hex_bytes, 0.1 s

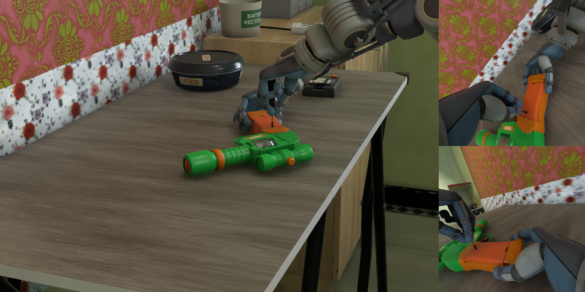R 71 425 1354, 9 45 -89, -100 0 -10, 42, tips 12 10 105, 20 65 105, 5 65 105, -9 36 47. L 93 375 1286, -13 99 10, 90 16 -40, 0, tips 12 -38 104, 20 -42 105, 6 -41 104, -8 -36 47. Camera 446, -1 33 95, 100 2 0

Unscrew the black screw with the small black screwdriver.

800800800800800800A818008008008008008008008008008008008007FB7FA8018067D8712FFF800800800800800800800800800800800800
